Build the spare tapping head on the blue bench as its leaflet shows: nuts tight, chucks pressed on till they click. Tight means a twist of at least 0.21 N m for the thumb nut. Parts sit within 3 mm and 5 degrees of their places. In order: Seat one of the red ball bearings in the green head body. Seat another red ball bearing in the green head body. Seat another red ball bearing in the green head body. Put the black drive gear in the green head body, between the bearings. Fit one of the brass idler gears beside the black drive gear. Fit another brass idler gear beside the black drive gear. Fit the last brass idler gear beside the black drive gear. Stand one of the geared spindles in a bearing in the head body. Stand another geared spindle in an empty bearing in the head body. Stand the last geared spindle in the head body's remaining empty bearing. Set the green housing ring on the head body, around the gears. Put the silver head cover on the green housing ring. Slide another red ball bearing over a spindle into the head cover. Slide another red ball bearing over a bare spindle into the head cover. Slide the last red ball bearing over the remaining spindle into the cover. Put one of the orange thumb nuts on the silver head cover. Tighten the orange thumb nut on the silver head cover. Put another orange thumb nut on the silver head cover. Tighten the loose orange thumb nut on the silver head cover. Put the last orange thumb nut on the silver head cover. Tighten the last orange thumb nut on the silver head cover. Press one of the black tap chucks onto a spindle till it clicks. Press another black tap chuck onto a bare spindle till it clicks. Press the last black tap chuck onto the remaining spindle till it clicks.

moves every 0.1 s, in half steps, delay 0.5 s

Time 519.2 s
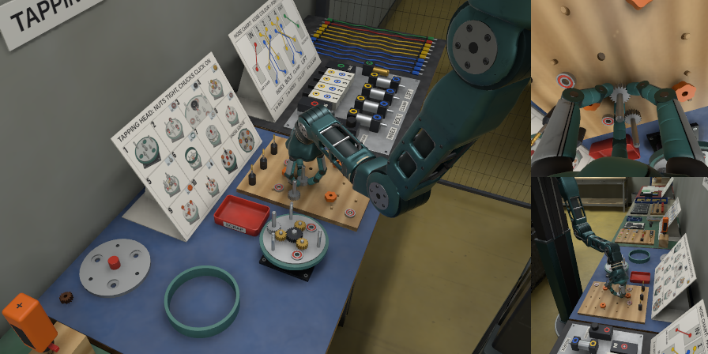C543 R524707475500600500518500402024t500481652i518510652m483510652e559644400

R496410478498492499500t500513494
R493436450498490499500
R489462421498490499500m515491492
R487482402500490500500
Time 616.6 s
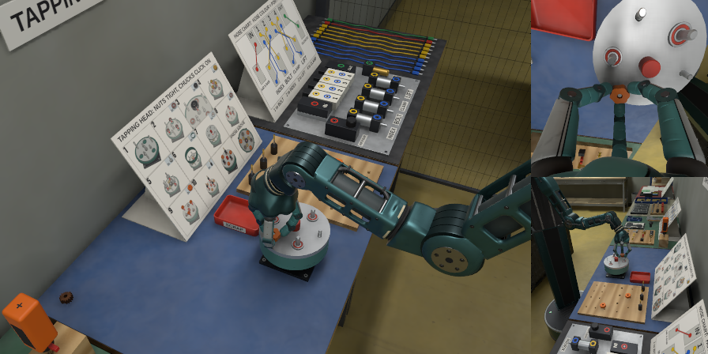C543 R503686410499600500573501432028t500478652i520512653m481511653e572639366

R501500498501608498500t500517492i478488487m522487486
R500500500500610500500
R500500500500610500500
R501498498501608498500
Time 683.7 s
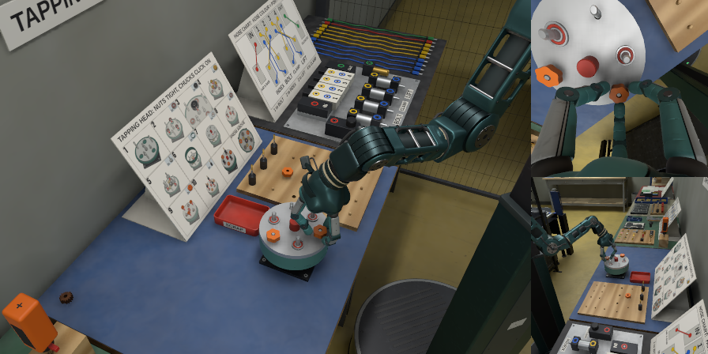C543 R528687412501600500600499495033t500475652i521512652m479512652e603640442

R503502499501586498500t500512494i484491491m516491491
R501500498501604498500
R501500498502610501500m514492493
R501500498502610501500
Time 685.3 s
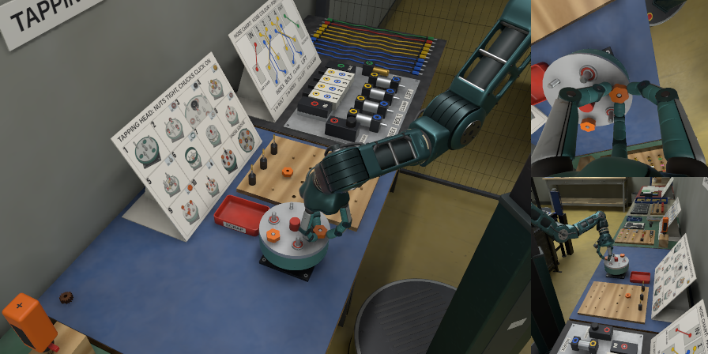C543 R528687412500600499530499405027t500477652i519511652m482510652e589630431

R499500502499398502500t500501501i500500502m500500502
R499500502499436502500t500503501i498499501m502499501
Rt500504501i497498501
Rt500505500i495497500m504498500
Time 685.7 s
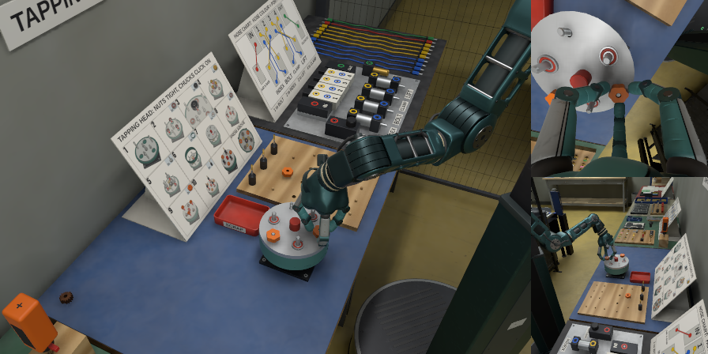C543 R528687412501600500590499456032t500475652i521512651m480511651e599638438

R501500498498510499500t500502499i497498499m503498499
R503500499499548497500t500505497i492496496m507496497
R502500501501586498500t500508496i488493494m511494495
R500500500502606501500t500511495i487492493m512493494
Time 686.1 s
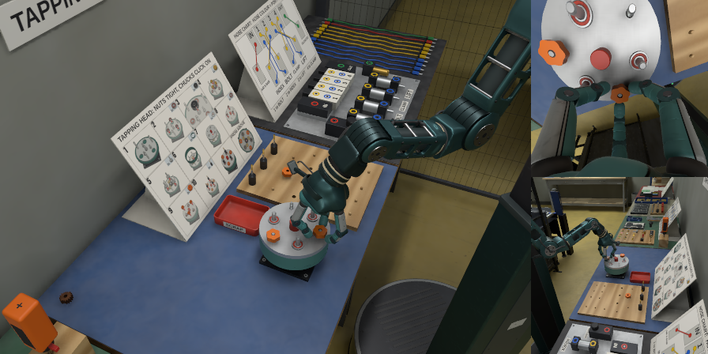C543 R528687412500600500598500521032t500476652i521512653m479512653e604641444

R501500498502610501500t500511495i486492493m513492493
R501498498500610500500t500512495i485491492m514492492
R501498498501610498500
R500498500501610498500
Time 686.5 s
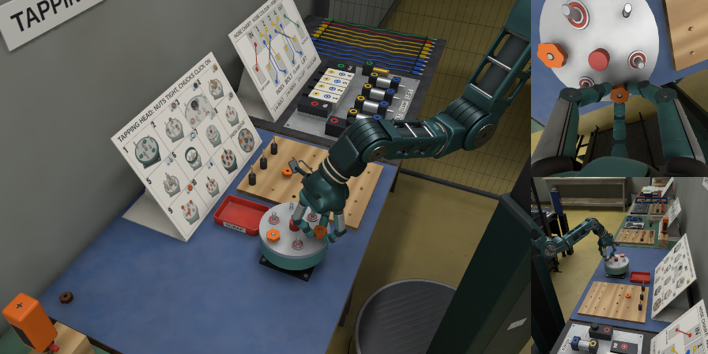C543 R528687412501600499600499508026t500478652i519511653m482510652e603641443

R500498500503602499500
R502498501503564499500
hold
Rt500510496i488492493m511493494
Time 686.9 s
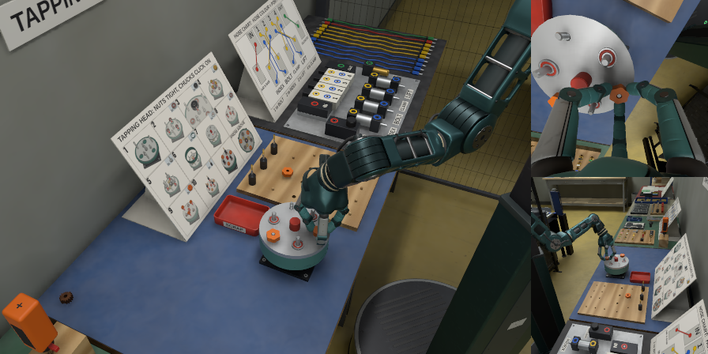C543 R528687412500600499575499434024t500479652i518510652m483510651e597636436

Rt500509496i490493494m510494495
Rt500507497i491494496m508495496
Rt500502499i497498499m503498499
R503498499500492500500t500499500i501500500m500500499
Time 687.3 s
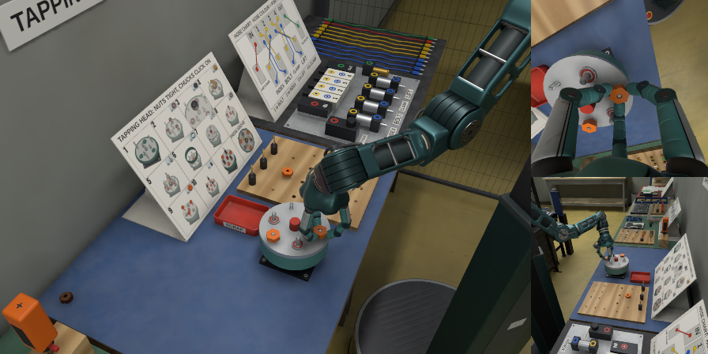C543 R528687412500600500517500402024t500479652i518510652m483510651e587629430

R503498499500454500500t500499500m499500500
R503498499500412500500t500499500i501501500m499501500
R502500501500394500500t500498500i502501500m498501500
R500500500499390502500i503502500m498501500
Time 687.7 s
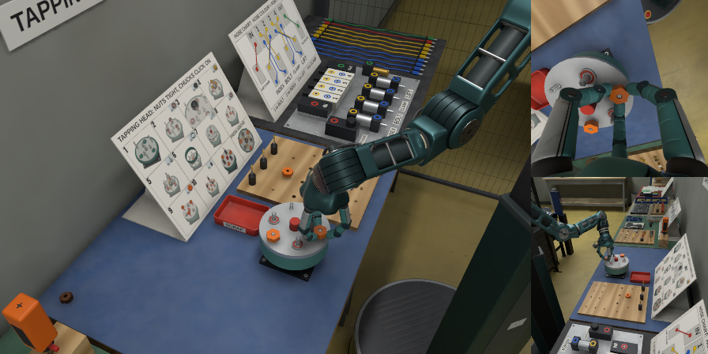C543 R528687412500600500516500401025t500479652i518510652m483510652e587628430

R500500500499390502500i502501500
R499500502499392502500
R499500502497392501500i501501500m499501500
R499500502497398501500t500502500i498499500m501499500
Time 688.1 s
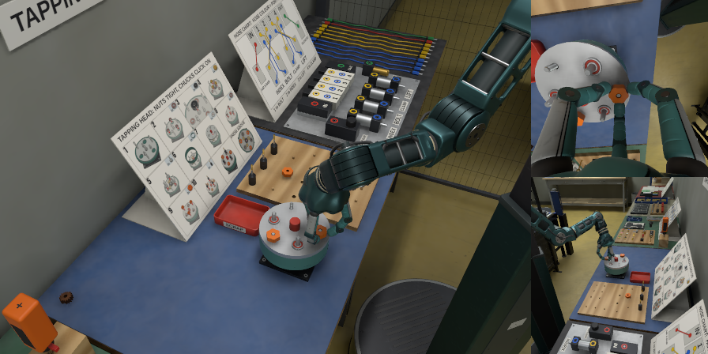C543 R528687412501600500556499417029t500476652i519511652m481511652e592632432

R499500502499438502500t500504500i496498500m503498500
Rt500504500
Rt500504500i499499500m503498501
R502500501500510500500t500502499i497498498m502499499
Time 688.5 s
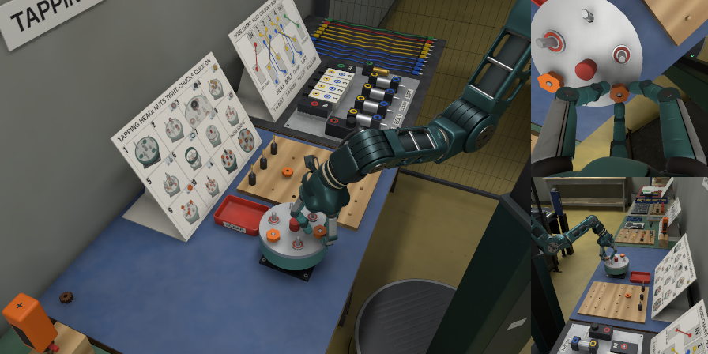C543 R528687412501600500599499484032t500475652i521512652m480512652e601639440

R502502501501548498500t500505497i491495495m507496496
R502502501501586498500t500508496i487493494m510494494
R501500498500606500500t500509496
R501500498500608500500t500510496i488493495m511494495
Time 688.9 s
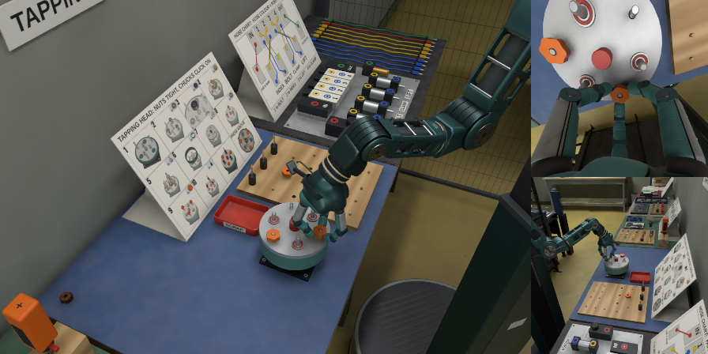C543 R528687412500600500598500522027t500478652i520511653m481511652e604641444

R501498498501610498500t500511495i487492493m512493493
R501498498501610498500t500512495i486492493m513492493
R501500498503610499500
R503498499503602499500t500509496i489494495m510494495
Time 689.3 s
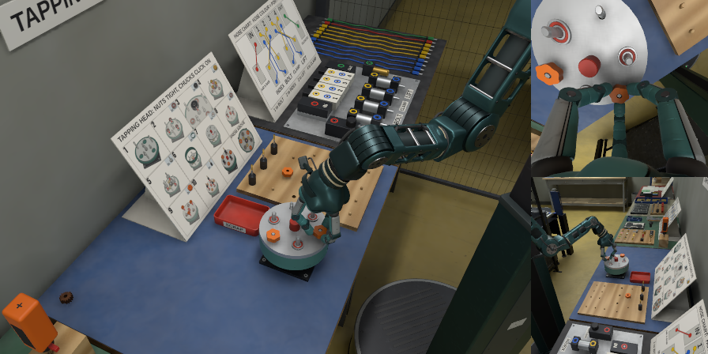C543 R528687412500600499598499479025t500479652i518510651m483510651e602640442

R503498499501562498500t500503499i496498499m503498499
R503498499501514498500t500499500i501500500m499500500
R503498499498458499500t500499500i501501500m499501500
R503500499498412499500t500498500i502501500m499501500
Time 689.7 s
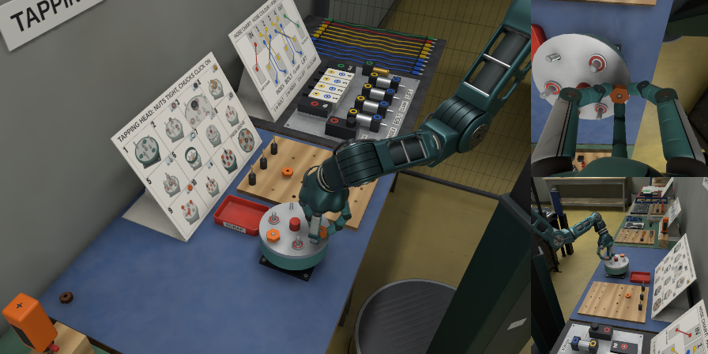C543 R528687412500600499552499415024t500479651i518510651m483510651e594634434

R502500501500392500500m498501500
R500500500499390502500
R500500500499392502500t500500499
R499500502499392502500t500500499
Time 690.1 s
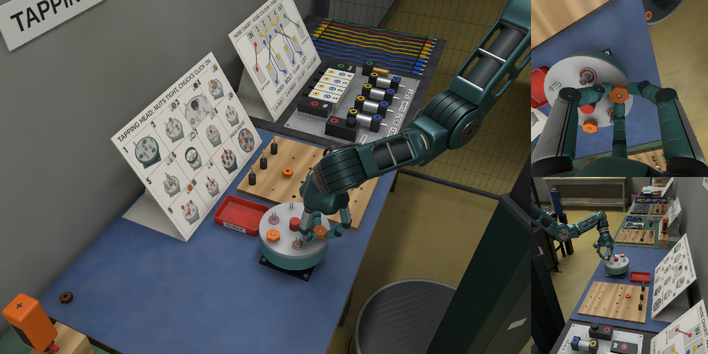C543 R528687412500600500522500403027t500477652i519511652m482510651e587629430

R499500502499390502500
R499500502499398502500t500501501i498499500m500500501
R499500502499438502500t500502501i499499500m502499501
Rt500503501i501500500m503498501
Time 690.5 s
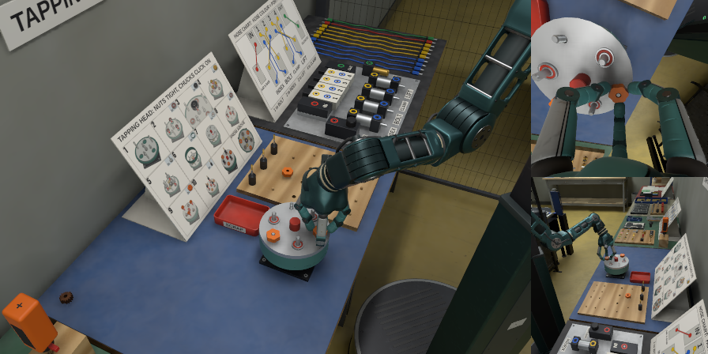C543 R528687412501600499585499447031t500475652i520512652m480511651e597636436

Rt500504500m504498500
R500500500500510500500t500502499i496498499m503498499
R502500501500546500500t500505498i490495497m508496496
R502500501501586498500i491495497m507496496
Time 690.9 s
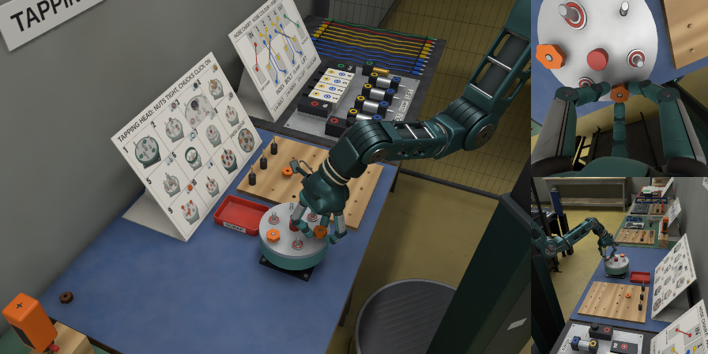C543 R528687412500600500598500518031t500476652i520512652m480512652e603641443

R500500500500606500500t500506498i492495497m508495496
R500500500500610500500t500508497i491495496m509495496
R501500498501610498500t500509496i490494495m511493494
R501498498501608498500t500510495i488493494m512492493
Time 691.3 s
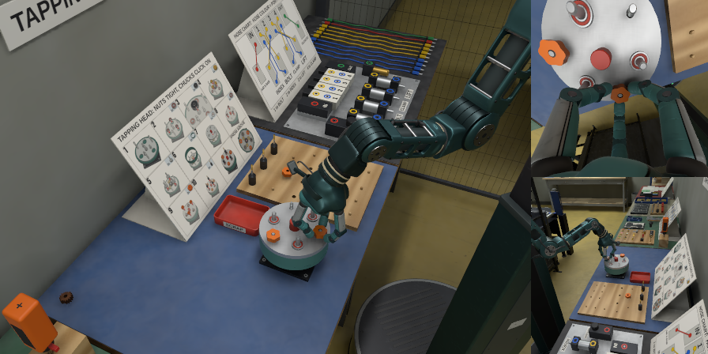C543 R528687412500600500599500515027t500479652i520511652m482510653e604641444

R503498499503608499500t500511495i486492493m513492493
R503498499503602499500t500512495m514491493
R502498501500564500500m514491492
R502498501500524500500m514491492
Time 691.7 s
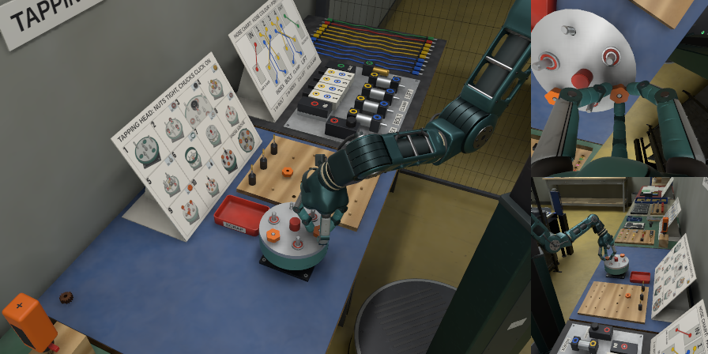C543 R528687412500600499581499442025t500479652i518511652m483510652e599638438

Rt500509496i488493494m511492494
Rt500508497i490494495m510493495
Rt500507497i492495496m508494496
R503498499500498500500t500502499i497498499m503498499
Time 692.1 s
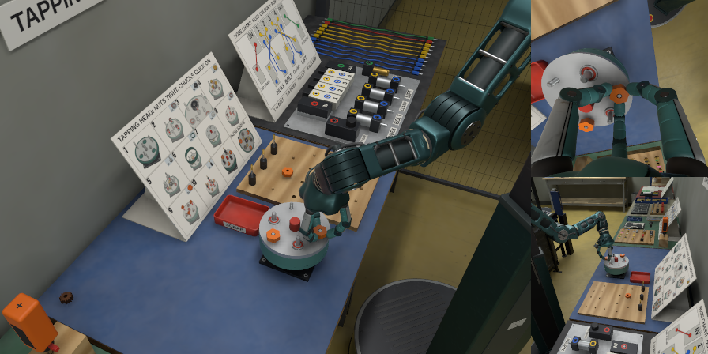C543 R528687412500600500520500402024t500479652i518510652m483510652e589630430

R503498499500490500500t500499500i501500500m499500500
R503498499498452499500t500499500
R503500499498412499500t500499500i502501500m499501500
R502500501499394502500t500499500i502501500m498501500
R500500500499390502500t500499499i502501500m498501499
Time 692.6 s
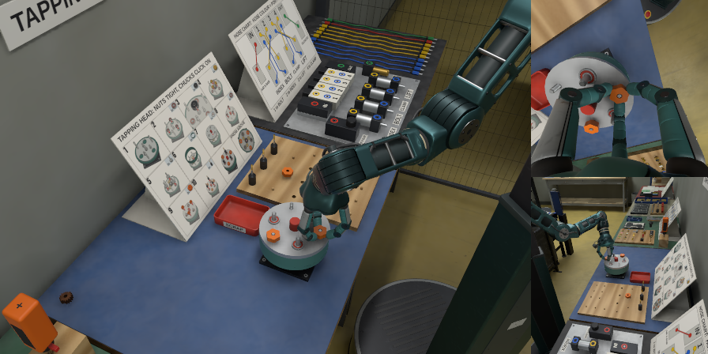C543 R528687412500600500515500401025t500479652i518510652m483510652e587628430

R500500500499390502500t500499499
R499500502499392502500t500499499
R499500502499392502500m498501500
R499500502499398502500t500501501i498499500m501500501
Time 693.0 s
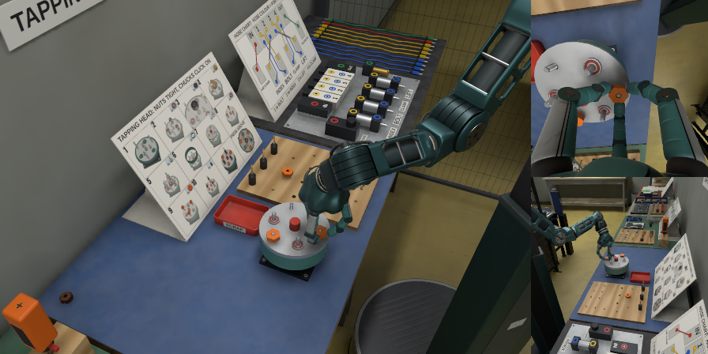C543 R528687412501600499556499417029t500476652i520511652m481511652e592632432

R499500502499436502500t500502501i496498500m502499501
Rt500503501i501500501m503498501
R500500500500500500500t500504500i502501500m504498500
R500500500500512500500i499500500m501500500
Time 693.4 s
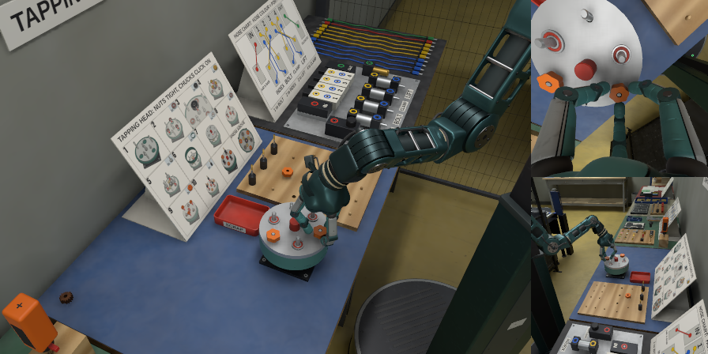C543 R528687412501600500599499484032t500475651i521512652m480512651e601639440

R502500501501548498500t500503499i493496498m505497498
R502500501501586498500t500506497i488493495m509495495
R500500500500604500500i491495496m508495496
R500500500500608500500t500508497i491495496m509495496
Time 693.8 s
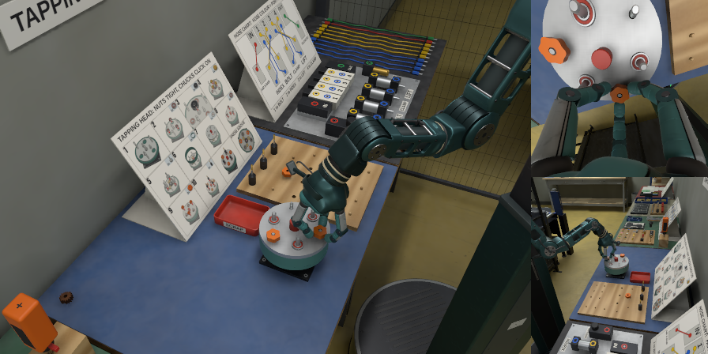C543 R528687412500600500597500522029t500477652i520512653m481511653e604641444

R500500500500610500500t500509496i489494495m510494495
R501500498501610498500t500510496i488493494m512493494
R500498500501608498500t500511495i486492493m513492493
R502498501503600499500t500509496i489493495m510494495
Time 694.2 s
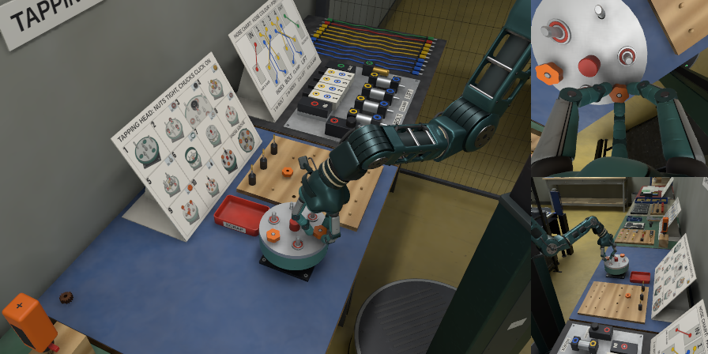C543 R528687412501600499598499479025t500478652i518511652m483510652e602640442

R502498501503562499500t500503499i496498499m503498499
R503498499500514500500t500499500i501500500m499500500
R503498499498458499500t500498500i501501500m499501500
R502500501500414500500t500498500i502501500m498501500
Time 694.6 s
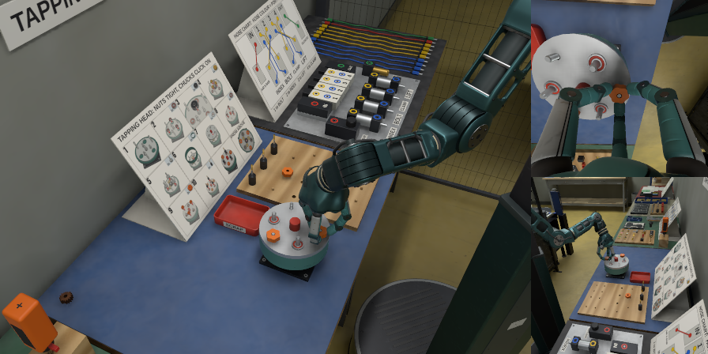C543 R528687412500600499552499414024t500479652i518510652m483510652e594634434

R502500501500392500500t500498500i502501500m498501500
R500500500499390502500i502501500m498501500
R500500500499390502500
R499500502499390502500i502501500m498501500
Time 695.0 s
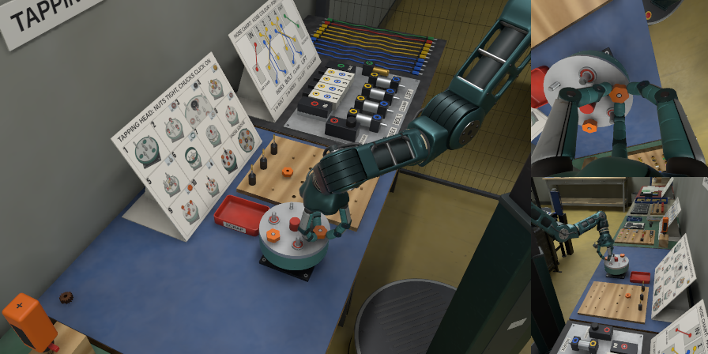C543 R528687412500600499522499403027t500477652i519511652m482510652e587629430

R499500502499390502500m498501500
R499500502497400501500t500502500i498499500m502499500
R500498500497438501500t500505500i496498500m504498500
hold
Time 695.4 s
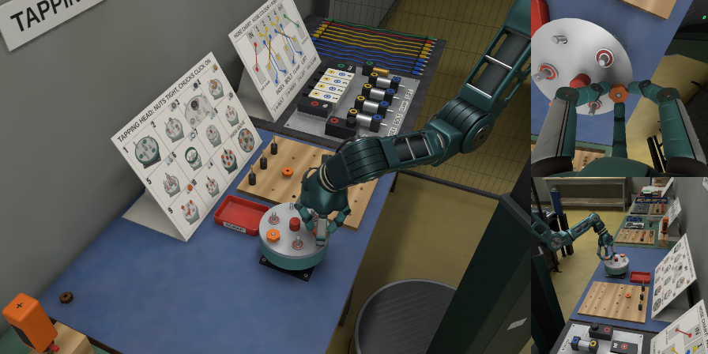C543 R528687412501600500584499446032t500475652i521512652m480512652e597636436

Rt500504500i496498500m503498500
R500502500500510500500t500502499i495497498m503498499
R502502501500548500500t500505497i491495495m507496496
R502502501501586498500t500508496i488493494m510494494
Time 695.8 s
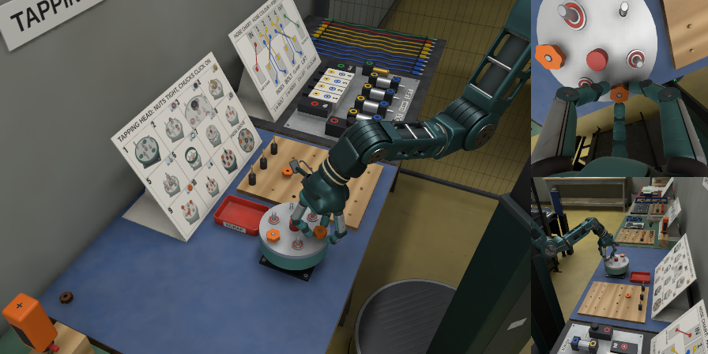C543 R528687412501600500598499518032t500476652i521512652m479512652e603641443

R500500500501604498500t500510496i488493494m511494494
R500500500502610501500t500511496i487493494m512493494
R500500500502610501500t500512495i486492493m513492493
R501498498500610500500
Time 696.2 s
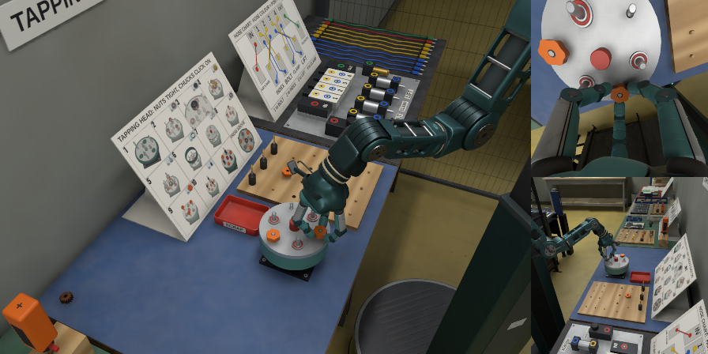C543 R528687412500600500599500515026t500479652i519511653m482510652e604641444

R501498498501610498500
R503498499501600498500
R502498501503564499500
hold
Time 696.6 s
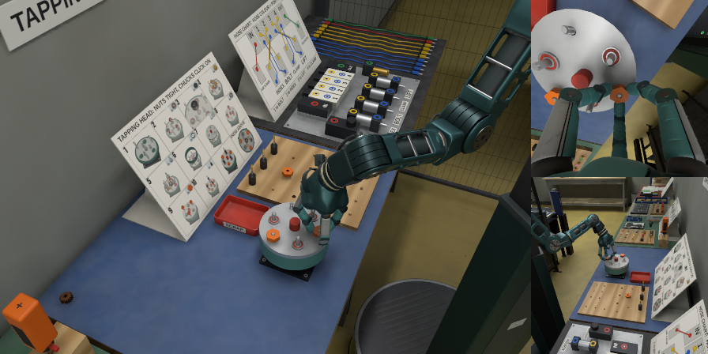C543 R528687412500600499582500442024t500479652i518510652m483510651e599638438

Rt500509496i489493494m511493495
Rt500508496i490494495m509494495
Rt500507497i492495496m508495496
R503498499498498499500t500502499i497498499m503498499
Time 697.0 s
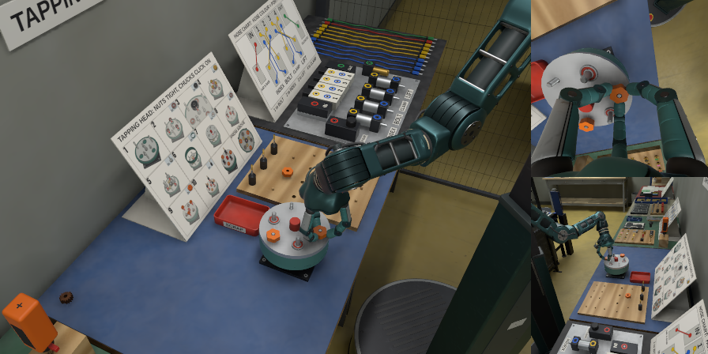C543 R528687412500600499520499402024t500479652i518510652m483510651e589630431

R503498499498490499500t500499500i501500500m500500499
R503500499498452499500t500499500i501501500m499500500
R503500499500412500500t500499500i502501500m499501500
R502500501499394502500t500498500i502501500m498501500
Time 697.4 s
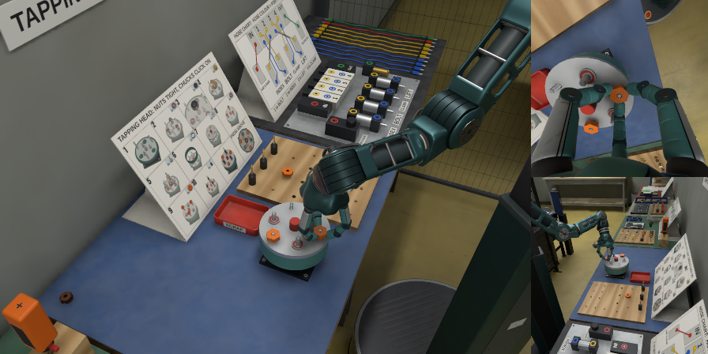C543 R528687412500600500516500401024t500479652i518510652m483510652e587628430

R500498500499390502500i502501500m498501500
R500500500499390502500
R499500502499390502500
R499500502497390501500
